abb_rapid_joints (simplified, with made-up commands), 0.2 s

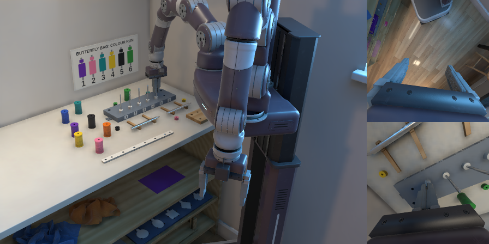R joints 72 65 18 69 0 27 0, 203 -630 872, 0 -1 -100, 95 32 0, 4. L joints 60 11 30 128 0 12 -1, 182 402 1039, 0 -1 -100, -87 50 0, 94. Torso joints 846. Base. Camera 471 1184 1704, -19 -85 -48, -98 20 4
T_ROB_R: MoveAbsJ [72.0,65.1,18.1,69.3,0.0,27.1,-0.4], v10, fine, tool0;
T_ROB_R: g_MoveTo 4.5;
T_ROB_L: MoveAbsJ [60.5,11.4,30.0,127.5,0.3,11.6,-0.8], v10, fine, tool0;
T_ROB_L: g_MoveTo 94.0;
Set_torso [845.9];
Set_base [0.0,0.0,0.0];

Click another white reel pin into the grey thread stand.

T_ROB_R: MoveAbsJ [72.0,65.3,17.9,69.0,-0.1,27.8,-0.3], v10, fine, tool0;
T_ROB_R: g_MoveTo 0.0;
T_ROB_L: MoveAbsJ [60.5,11.5,30.1,127.5,0.3,11.5,-0.8], v10, fine, tool0;
